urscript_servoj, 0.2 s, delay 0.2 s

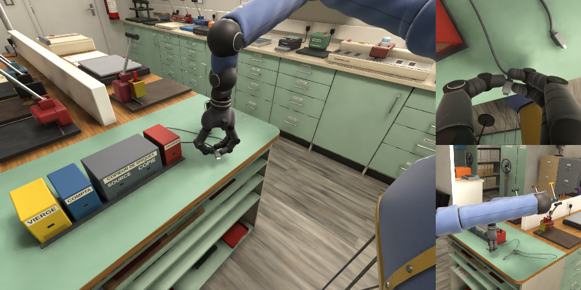R joints 106 48 -116 128 -70 -3 -63, 609 -235 45, 7 3 -100, -64 -77 -7, 6, tips 0 -16 158, 15 8 159, -15 17 160. Torso joints 651. Camera 341 270 512, 36 -71 -61, -89 -46 1
servoj([1.8579, 0.8408, -2.0301, 2.2284, -1.2181, -0.0566, -1.1015])
rq_move(245)
set_thumb([0.000, -0.016, 0.158])
set_index([0.015, 0.008, 0.159])
set_middle([-0.015, 0.017, 0.160])
set_torso([0.651])

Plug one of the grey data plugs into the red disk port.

servoj([1.8421, 0.7881, -1.9972, 2.2120, -1.2494, -0.0534, -0.5080])
rq_move(255)
set_thumb([0.000, -0.001, 0.149])
set_index([0.015, -0.003, 0.153])
set_middle([-0.015, 0.002, 0.153])
